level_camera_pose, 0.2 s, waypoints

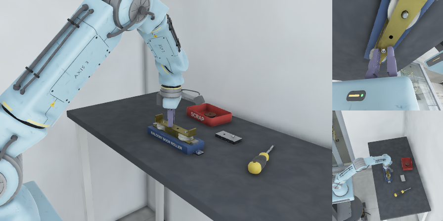R 17 347 876, -1 100 0, -19 0 -98, 17. Base. Camera 412, 0 33 94, 100 -1 0
R504587469499600500481500402017 B500500500

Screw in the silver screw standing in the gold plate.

R505587469500600500526500403017
